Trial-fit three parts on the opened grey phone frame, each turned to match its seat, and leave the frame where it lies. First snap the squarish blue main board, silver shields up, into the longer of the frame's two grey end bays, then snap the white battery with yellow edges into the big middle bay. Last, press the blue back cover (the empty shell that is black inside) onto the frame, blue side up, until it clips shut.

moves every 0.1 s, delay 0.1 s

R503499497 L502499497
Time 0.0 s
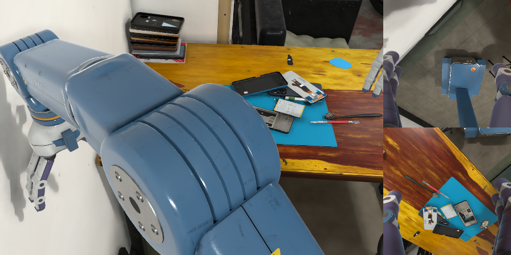C545 R607627413504600498424501434126t500425646i512574647m488574647e665546357 L450630348500600500577500564126t500575645i512426647m488426647e503550284

R506498496 L501498499
R505499497499501500500
hold
hold
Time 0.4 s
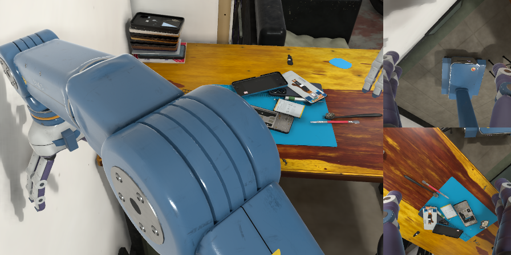C545 R607627413504600497424501435126t500425646i512574647m488574647e665546357 L449629348500600500577500564126t500575645i512426647m488426647e503550284

R504499497 L502499497
hold
hold
hold
R503499497500500500500t500501500i500499500m500499500
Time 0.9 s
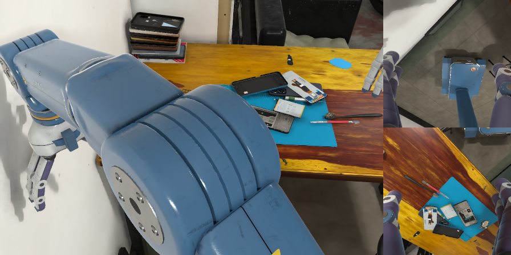C545 R607627413504600497424501435126t500425646i512574647m488574647e665546357 L449629348500600500577500564126t500575645i512426647m488426647e503550284

R496499500505497500500t500512500i500488500m500488500
R488499502510493500500
R478500505517487499500t500510499i500490499m500490499
R471501508522481497500t500507499i500490499m500490499
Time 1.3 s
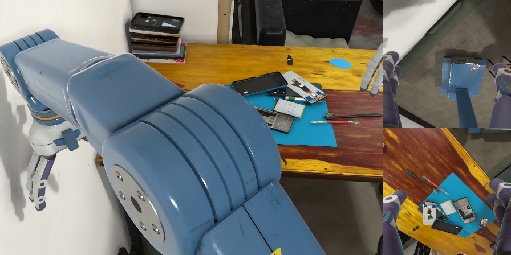C545 R604627414504600504427505432112t500435646i512564647m488564647e663544356 L450629348500600500577500564126t500575645i512426647m488426647e503550284

R467503509524475494500t500506500i500489500m500489500
R466504509525470492500t500506500i500488500m500488500
R467505510523466491500t500506500i500488498m500488498
R468506511521463490500t500507500i500488494m500488494
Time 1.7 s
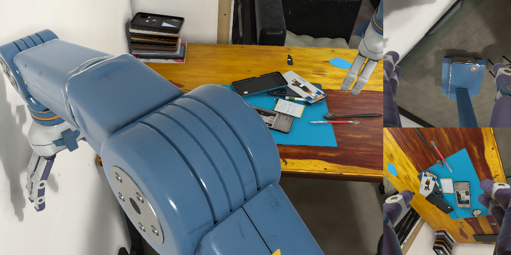C545 R590628419504593537454535418092t500443646i512551647m488551647e646533349 L449629348500600500577500564126t500575645i512426647m488426647e503550284

R469508511518461492500t500508500i500487488m500487488
R468509511514462495500t500509499i500488486m500488486
R469509512510464501500t500509495i500496493m500496493
R471510512508467506500t500509491i500497495m500497495
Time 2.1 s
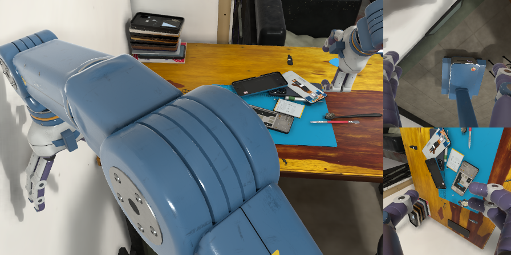C545 R574631425484580558509560420062t500453645i512532633m488532633e636532351 L449629348500600500577500564126t500575645i512426647m488426647e503550284

R474509512505470511500t500510489
R477508512503473514500t500511491i500500499m500500499
R487505510502479513500t500509499i500496498m500496498
R496502505502486510500t500500499i500499500m500499500
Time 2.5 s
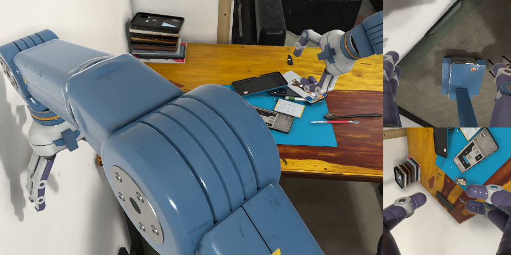C545 R561635430450572549530567432047t500467633i512531631m488531631e645542362 L449629348500600500577500564126t500575645i512426647m488426647e503550284

R502497502502493505500t500500496
R505496500501498502500t500500498i500498500m500498500
Rt500506498i500494498m500494498
Rt500499500i500501500m500501500
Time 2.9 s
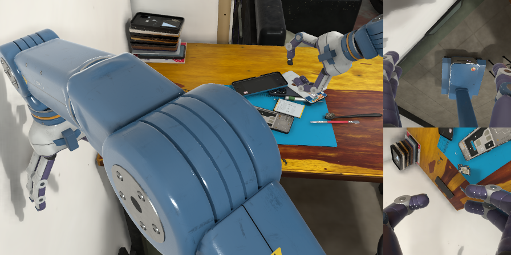C545 R559636430442568545532570436043t500468631i512529630m488529630e649545364 L449629348500600500577500564126t500575645i512426647m488426647e503550284

R506496501t500499498
hold
R505496501
R504496504501499499500
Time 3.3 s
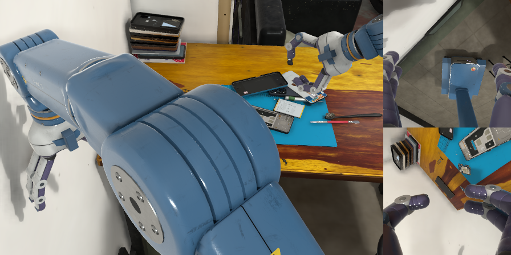C545 R559636431441568545532570436044t500469630i512530630m488530630e649545364 L449629348500600500577500564126t500575645i512426647m488426647e503550284

R503496509503496498500
R501496515505493496500
R498496521507490493500
R494497525508487490500
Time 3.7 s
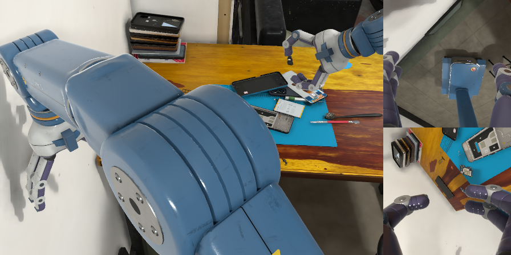C545 R557636434441567544537571441045t500468630i512530630m488530630e646545365 L449629348500600500577500564126t500575645i512426647m488426647e503550284

R489499528508484487500
R485502528509481484500
R482503525510479483500
R479506523511476482500
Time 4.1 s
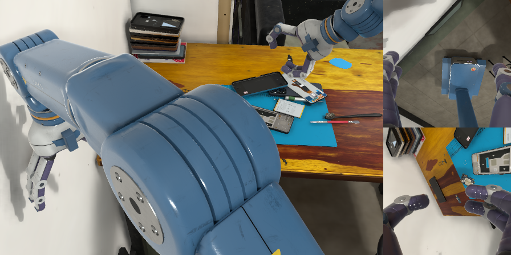C545 R551637445443572540560569460045t500468630i512530630m488530630e630546368 L449629348500600500577500564126t500575645i512426647m488426647e503550284

R477509518510475480500
R475512512510474478500
R474514507509474477500
R473516501508475477500
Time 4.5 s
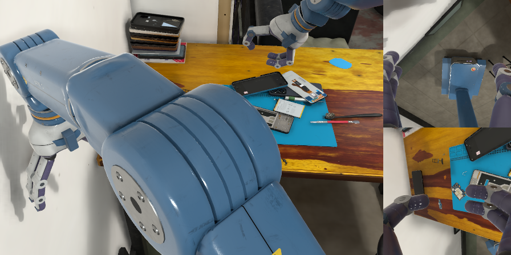C545 R541641453452582532586551497045t500468630i512530630m488530630e611554371 L449629348500600500577500564126t500575645i512426647m488426647e503550284

R474516496507476478500
R477517490506478479500
R480520484504480480500 L502499497
R484519481503483482500
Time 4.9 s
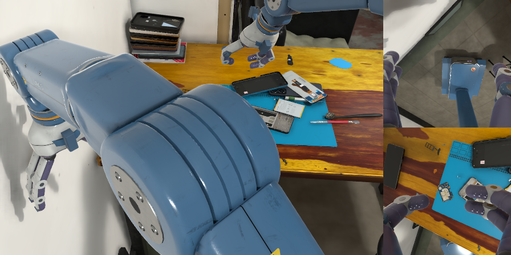C545 R529649452470592527592520533045t500468630i512530630m488530630e593565370 L449629348500600500577500564126t500575645i512426647m488426647e503550284

R487517480502485484500
R493516479501489486500
R497515479500491489500
R501513480499494492500
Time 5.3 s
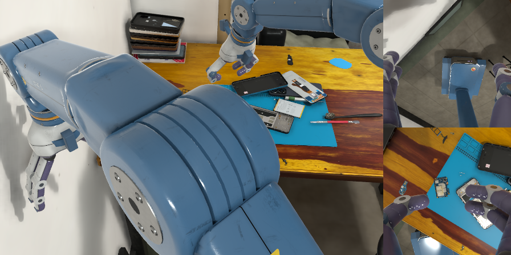C545 R521654447487595528584496554045t500468630i512530630m488530630e581576367 L449629348500600500577500564126t500575645i512426647m488426647e503550284

R506512483499497495500
R509511485498499496500
hold
hold
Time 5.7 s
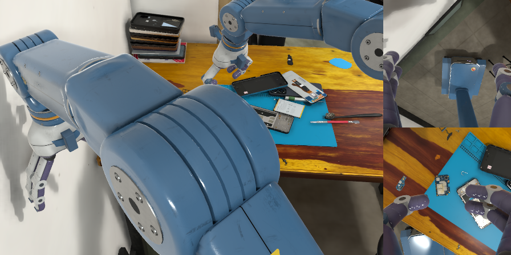C545 R519655445490595528581491558045t500468630i512530630m488530630e579577366 L449629348500600500577500564126t500575645i512426647m488426647e503550284

hold
hold
R511511487
R511514487e496536507 L502503498e489528514
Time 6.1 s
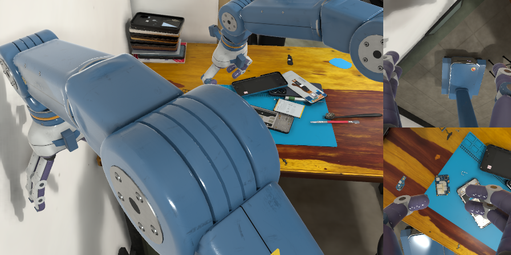C545 R519655445490595528581491558045t500468630i512530630m488530630e579577366 L449629348500600500577500564126t500575645i512426647m488426647e503550284

R511520487e496542506 L502510498e489535514
R510526488498500499500e496550506 L502517498e489542514
R510533488e495556507 L502523497e489546513
R509533489e495557507 L502524498e489546514
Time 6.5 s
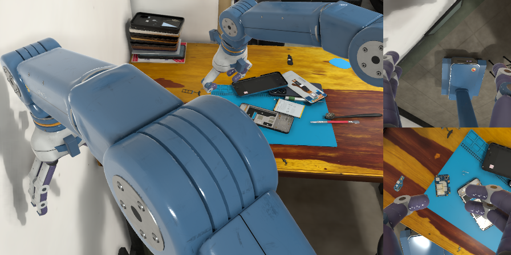C545 R519659445490595528581492558045t500468630i512530630m488530630e579581366 L449634348500600500577500564126t500575645i512426647m488426647e503554284

R509529489e495555506 L502520498e489544513
R509525489e495553506 L502518498e490543513
R509524488e496552505 L502517497e490543513
R509524489499500499500e496551505 L502517497e490543512
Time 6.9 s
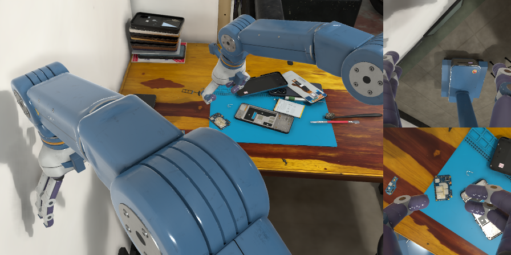C545 R519670446490595528581492558045t500468630i512530630m488530630e579592366 L449644348500600500577500564126t500575645i512426647m488426647e503564284

R508526490e496553505 L501519498e490544513
R509525490e496553506 L502519498e490544513
R508524490e496553506 L502519498e490544513
R508523490e496552505 L502518497e490543512
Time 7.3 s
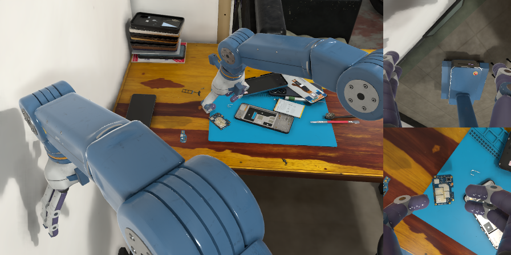C545 R519677446489595528581492558045t500468630i512530630m488530630e579598366 L449651348500600500577500564126t500575645i512426647m488426647e503571284

R507524490e495553506 L502519497e490543512
R507523491e496552505 L502518497e490543512
R507518492500500499500e496549505 L502514498e491542512
Re496542505 Le491536512
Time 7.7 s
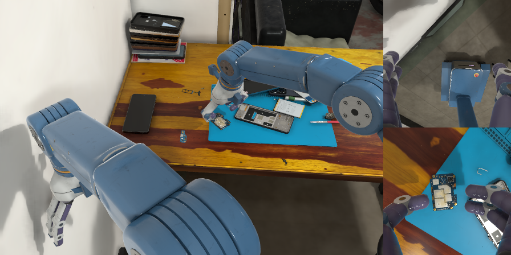C545 R519685445490595528581492558045t500468630i512530630m488530630e579607366 L449659348500600500577500564126t500575645i512426647m488426647e503579284

hold
R507502491
hold
L501501498
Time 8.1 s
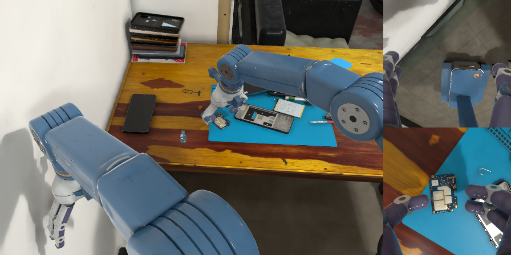C545 R519686445490595529581491558045t500468630i512530630m488530630e579609366 L450661348500600500577500564126t500575645i512426647m488426647e503582284

hold
R506509492499500500500
R505515491
R505517491
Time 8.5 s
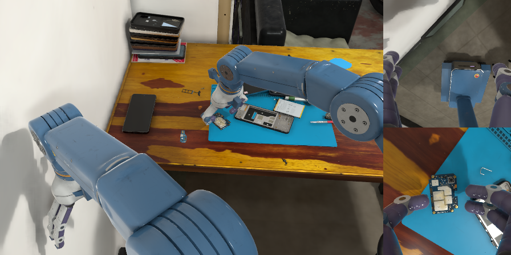C545 R519688445490595528581492558045t500468630i512530630m488530630e579611366 L449661348500600500577500564126t500575645i512426647m488426647e503583284

R505515492499499500500
R505512492
R506511491
R507512491t500499501
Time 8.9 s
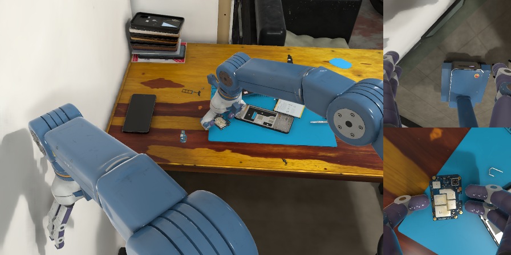C545 R518692445489595528581492559044t500469629i512530630m488531630e579613367 L449661348500600500577500564126t500575645i512426647m488426647e503583284

R507513491
Rt500498502
Rm500499502
Rt500497503
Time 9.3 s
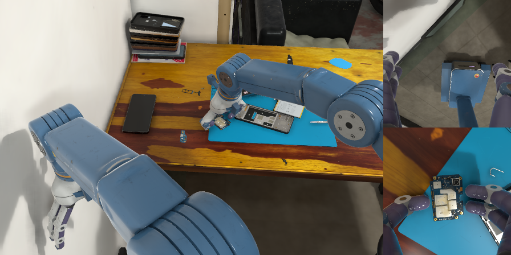C545 R518692445488595528581492559044t500470628i512530630m488531629e579614367 L449661347500600500577500564126t500575645i512426647m488426647e503583284

hold
hold
R507510491t500496503m500499502
R507507491m500499503
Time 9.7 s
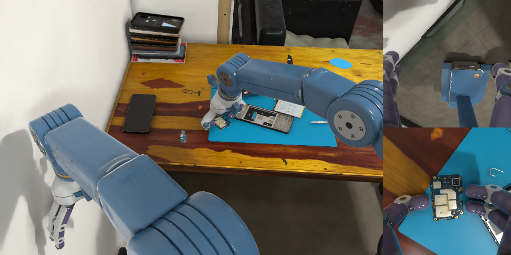C545 R518692445488595528581493559044t500470628i512530630m488531630e579614367 L449661347500600500577500564126t500575645i512426647m488426647e503583284

R507506491t500496503
Rt500496503
Rt500496503
hold
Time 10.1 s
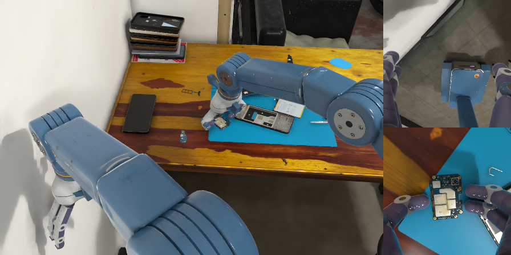C545 R519692445489595528581492559045t500469629i512530630m488530631e579613367 L449661348500600500577500564126t500575645i512426647m488426647e503583284

hold
R506507491t500505501i500495500m500494500
R506506491t500505500
Rt500505499i500495500
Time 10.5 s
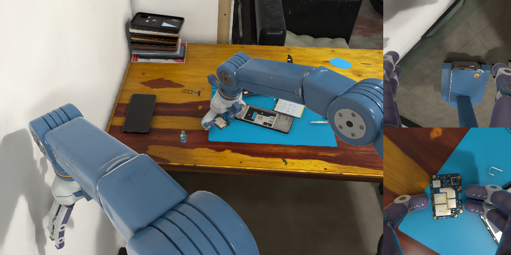C545 R519692445489595528581492559044t500469630i512530630m488530631e579613367 L449661348500600500577500564126t500575645i512426647m488426647e503583284

R507505492t500504499i500495500m500494499
Rt500503500i500495500
Rt500498500m500495500
Rt500500499i500500499m500498500
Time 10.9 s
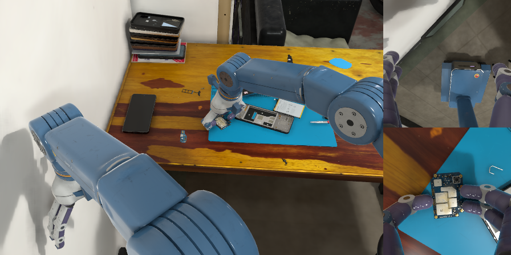C545 R519692445489595528581492559034t500474629i512522630m488527631e579612367 L449661348500600500577500564126t500575645i512426647m488426647e503583284

Rt500502499i500499499m500496499 L502500498
Rt500507498i500496498m500493498
hold
Rm500492498
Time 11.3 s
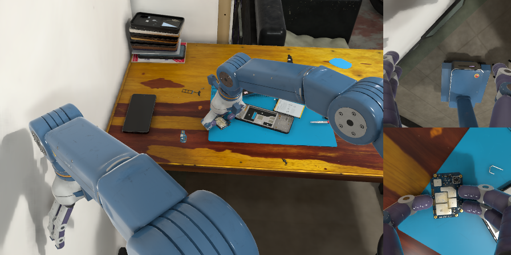C545 R519692445489595528581492559033t500474629i512520629m488527630e579612367 L449661348500600500577500564126t500575645i512426647m488426647e503583284

Ri500498500
Rt500506498
Rm500491498
R506505492
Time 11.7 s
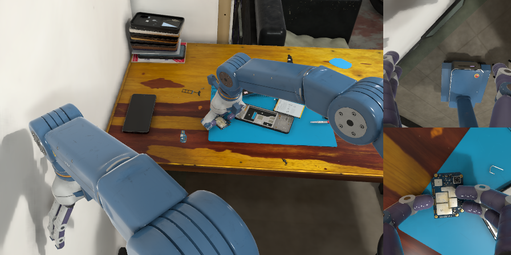C545 R519692445489595528581492559031t500474629i512517629m488527631e579612367 L449661348500600500577500564126t500575645i512426647m488426647e503583284

hold
hold
R506503492
R506501492
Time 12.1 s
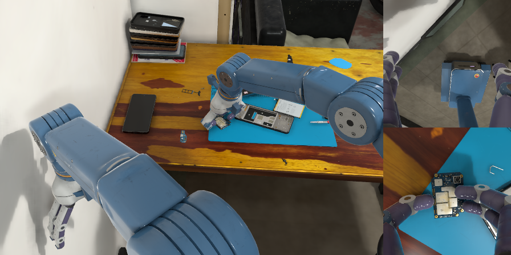C545 R519692445489595528581492559031t500474629i512517629m488527631e579612366 L449661348500600500577500564126t500575645i512426647m488426647e503583284

R506498492t500507497i500499500m500490497
R507494492t500505498i500500501m500491498
R512490492500504500500t500503499i500502501m500493498
R519488493500509500500
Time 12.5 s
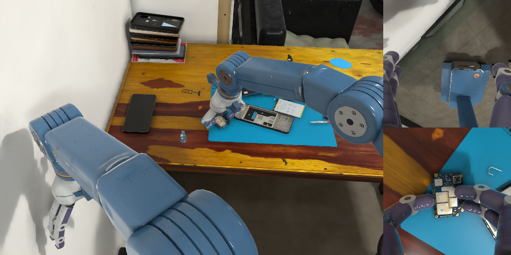C545 R518689445489595528581492558030t500475630i512517629m488527632e579609366 L449661348500600500577500564126t500575645i512426647m488426647e503583284

R533490493500520500500
R549496490500531500500
R558498489500538500500m500493497
R559497491500539500500t500504498i500499500m500492497
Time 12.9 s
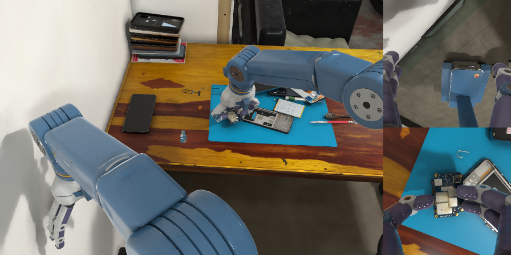C545 R533686443498595531596493529031t500474630i512519629m488527632e586595364 L449661348500600500577500564126t500575645i512426647m488426647e503583284

R559497493500540499500t500505498
R557499493500539499500i500498500m500491497
R549503494500533499500t500507497i500498499
R538507495500525499500i500498499m500490496
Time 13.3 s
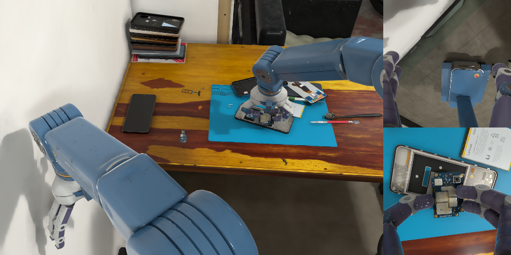C545 R556686441513595527597494475031t500474630i512517629m488527632e595589366 L449661348500600500577500564126t500575645i512426647m488426647e503583284

R523507497500515499500
R510505498
Rt500504498i500501501m500492497
Ri500502501
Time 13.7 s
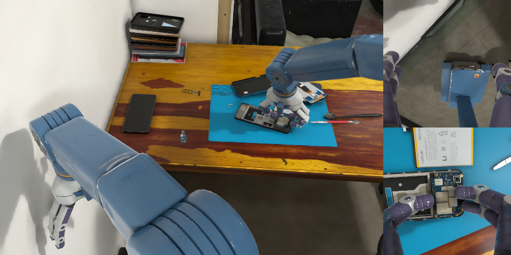C545 R564688441518595524590493458030t500474630i512516629m488527632e597589367 L449661348500600500577500564126t500575645i512426647m488426647e503583284

hold
hold
hold
hold
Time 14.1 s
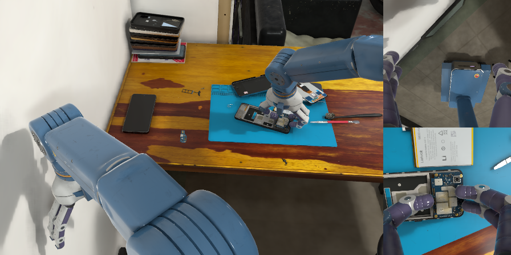C545 R564688441519595524590493458031t500474630i512518629m488527632e597589367 L449661348500600500577500564126t500575645i512426647m488426647e503583284

R502498497
hold
hold
hold
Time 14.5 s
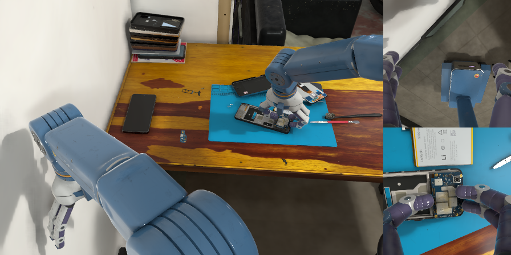C545 R564688441519595524591493458031t500474630i512518629m488527632e597589367 L449661348500600500577500564126t500575645i512426647m488426647e503583284

R501501499501500498500
R501502499501499497500
R501502499
R501501499
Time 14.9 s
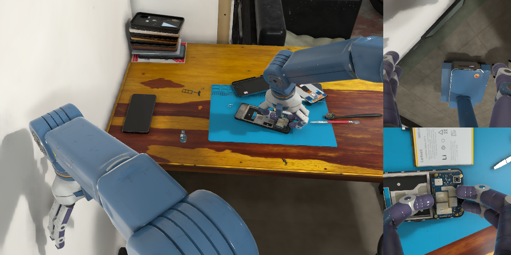C545 R564689441521595525591491458031t500474630i512518629m488527632e595590367 L449661348500600500577500564126t500575645i512426647m488426647e503583284

R502501499
R502501498
hold
R502500498
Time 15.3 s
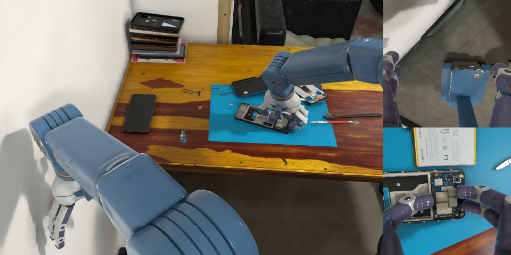C545 R563690441521594525591491459031t500474630i512518629m488527632e595590367 L449661348500600500577500564126t500575645i512426647m488426647e503583284

hold
hold
Rt500503499m500494498
Rt500501500m500498500
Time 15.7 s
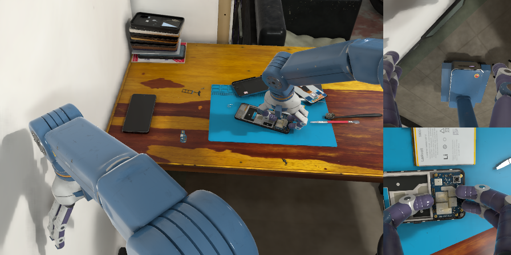C545 R563690441521594525591491459031t500474630i512518629m488527631e595591367 L449661348500600500577500564126t500575645i512426647m488426647e503583284

Rt500499500i500501500m500501500
Rt500497500i500504500m500504500
Rt500494500i500506500m500506500
Rt500496500i500509501m500507500
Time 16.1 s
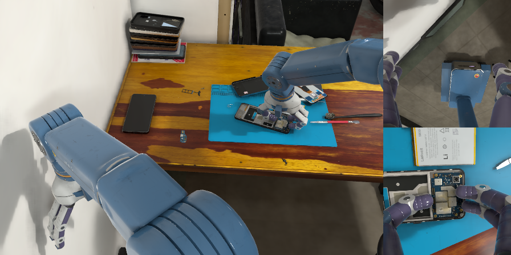C545 R563690441521595525591491459033t500473630i512519629m488527631e595591367 L449661348500600500577500564126t500575645i512426647m488426647e503583284

Ri500508501m500506500
Rm500503500
Rm500497500
Rt500501499
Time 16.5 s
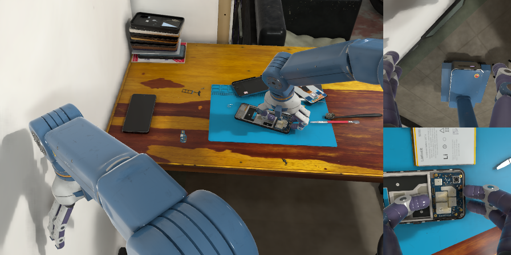C545 R563690441521595525591491459045t500469630i512528630m488533631e595591367 L449661348500600500577500564126t500575645i512426647m488426647e503583284

hold
hold
R502498499500500501500
R502497499496500504500
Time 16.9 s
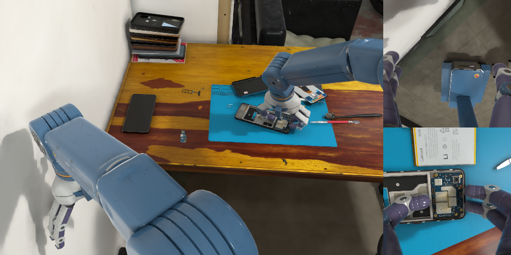C545 R563690441521595525591491459043t500470629i512529630m488530631e595591367 L449661348500600500577500564126t500575645i512426647m488426647e503583284

R503497499492500507500
R504499499487499511500
R506500499485499513500
R505500500487500511500
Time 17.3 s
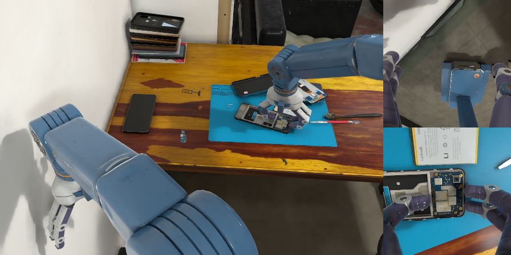C545 R563690441512598515592495460042t500470629i512529630m488530631e599592370 L449661348500600500577500564126t500575645i512426647m488426647e503583284

R504499499491500508500
R503499498495500504500
hold
R502499498
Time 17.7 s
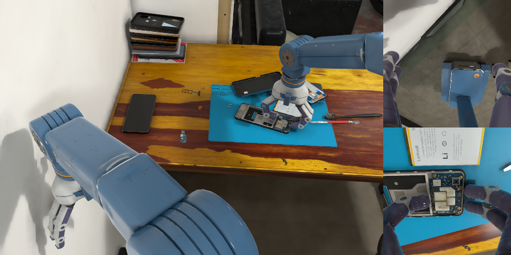C545 R564690441500600500592499461042t500470629i512529630m488530631e604596375 L449661348500600500577500564126t500575645i512426647m488426647e503583284

hold
hold
hold
Rt500505500i500495500m500495499
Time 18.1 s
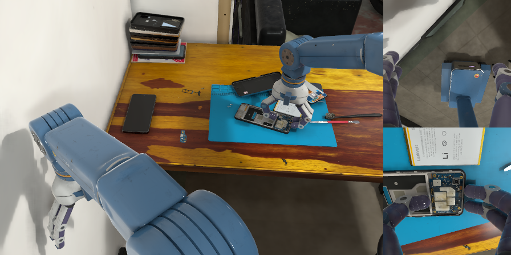C545 R564690441500600500592499461042t500470629i512529630m488530631e604596375 L449661348500600500577500564126t500575645i512426647m488426647e503583284

hold
Ri500495500m500495500
Rt500503500i500495500m500495500
Ri500495500m500495500
